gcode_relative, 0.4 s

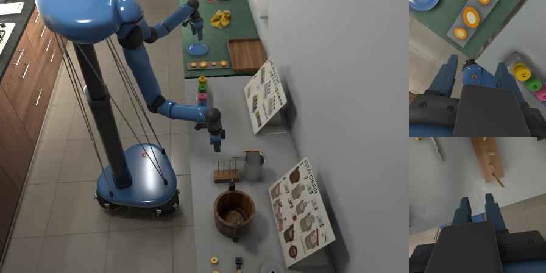R 361 -537 214, 12 -5 -99, -48 -88 -2, 26. L 590 307 295, 12 2 -99, 18 -98 0, 63. Base. Camera -139 -1566 1587, 25 61 -75, 92 -38 0

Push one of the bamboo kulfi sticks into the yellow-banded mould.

T1 G91 G1 X-11.5 Y-39.7 Z-17.5 A-0.3 B0.4 C-3.9 S26.0
